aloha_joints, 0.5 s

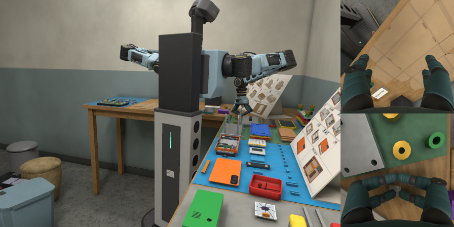R joints 101 37 -120 111 91 -73 -19, 400 -152 -4, -7 -12 -99, -1 99 -12, 0, tips 19 -7 108, 19 7 108, -19 10 107, -19 -10 108. L joints 33 107 -26 130 106 -87 -89, 331 370 154, 0 0 -100, 50 87 0, 112, tips 19 66 131, 19 -66 131, -19 -66 131, -19 66 131. Torso joints 627. Base. Camera -1024 -599 321, 80 56 -21, 58 -82 1
[0.575, 1.870, -0.460, 2.266, 1.850, -1.511, -1.555, 1.00, 0.019, 0.066, 0.131, 0.019, -0.066, 0.131, -0.019, -0.066, 0.131, -0.019, 0.066, 0.131, 1.756, 0.640, -2.092, 1.940, 1.595, -1.272, -0.328, 0.00, 0.019, -0.007, 0.108, 0.019, 0.007, 0.108, -0.019, 0.010, 0.107, -0.019, -0.010, 0.108, 0.627, 0.000, 0.000, 0.000]

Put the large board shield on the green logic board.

[0.574, 1.868, -0.459, 2.266, 1.849, -1.513, -1.554, 1.00, 0.019, 0.066, 0.131, 0.019, -0.066, 0.131, -0.019, -0.066, 0.131, -0.019, 0.066, 0.131, 1.756, 0.640, -2.092, 1.939, 1.595, -1.272, -0.329, 0.19, 0.019, -0.019, 0.109, 0.019, 0.019, 0.109, -0.019, 0.022, 0.110, -0.019, -0.019, 0.110, 0.627, 0.000, 0.000, 0.000]
